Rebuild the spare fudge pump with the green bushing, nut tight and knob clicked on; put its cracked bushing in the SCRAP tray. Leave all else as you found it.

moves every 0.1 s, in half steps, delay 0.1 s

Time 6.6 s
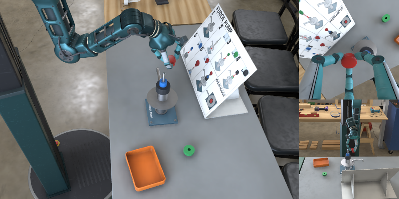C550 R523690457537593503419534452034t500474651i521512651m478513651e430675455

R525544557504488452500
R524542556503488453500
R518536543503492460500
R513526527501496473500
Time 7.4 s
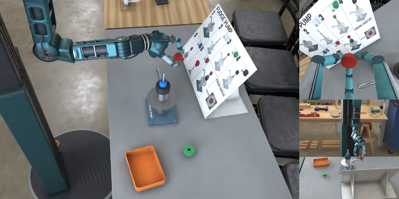C550 R531702473574566512449567446034t500474651i521512651m478513651e413675456

B499500500
B492500500
R500500500 B479500500
B463500500
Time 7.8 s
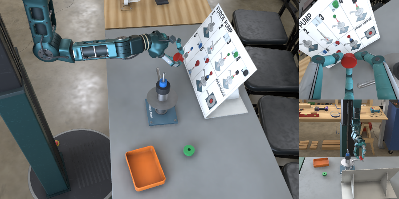C550 R530702473574566512449567446034t500474651i521512651m478513651e410675455

B451500500
B443500501
B440500501
B442500501
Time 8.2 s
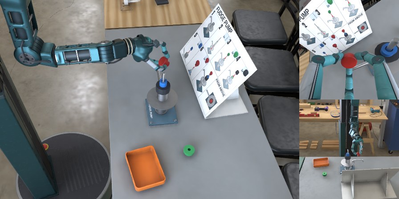C550 R509702465574566512449567446034t500474651i521512651m478513651e389675446

B449500500
B459500500
B474500500
B489500500
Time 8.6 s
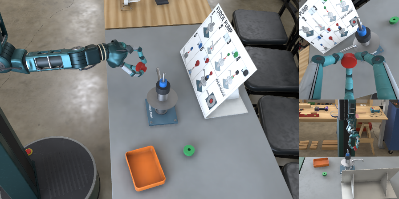C550 R492701458574566512449567446034t500474651i521512651m478513651e375675441

hold
hold
hold
hold
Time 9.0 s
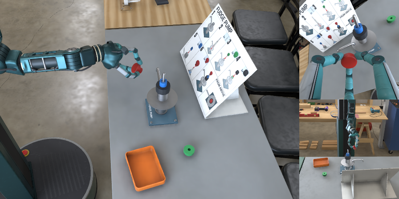C550 R491702457574566512449567446034t500474651i521512651m478513651e372675440

hold
R499512517496496512500
R506532542492490524500
R512550563488486536500
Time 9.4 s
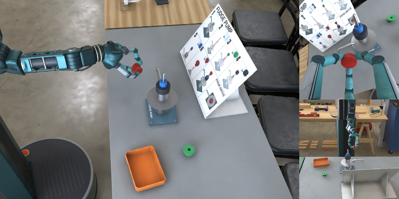C550 R490703460570570512447563444034t500474651i521512651m478513651e376676440

R515560574484484546500
R513562580483484551500
R511562579483484551500t500528485i467482476m534481476
R509562580485484550500
